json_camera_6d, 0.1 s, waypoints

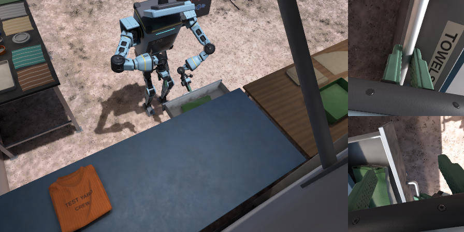R -91 -268 1850, 3 68 74, -51 -62 59, 90. L 149 -217 2100, 40 91 6, 32 -8 -94, 14. Base. Camera 2323, 6 -56 -83
{"right": {"position": [-0.091, -0.268, 1.850], "rotation": [-0.857, 0.396, -0.329, -0.514, -0.621, 0.591], "gripper": 0.090}, "left": {"position": [0.149, -0.217, 2.100], "rotation": [0.856, -0.399, 0.329, 0.324, -0.082, -0.943], "gripper": 0.014}, "base": [0.000, 0.000, 0.000]}

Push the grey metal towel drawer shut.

{"right": {"position": [-0.090, -0.267, 1.849], "rotation": [-0.857, 0.396, -0.330, -0.515, -0.629, 0.583], "gripper": 0.090}, "left": {"position": [0.166, -0.196, 2.086], "rotation": [0.854, -0.399, 0.333, 0.328, -0.082, -0.941], "gripper": 0.000}, "base": [0.000, 0.000, 0.000]}
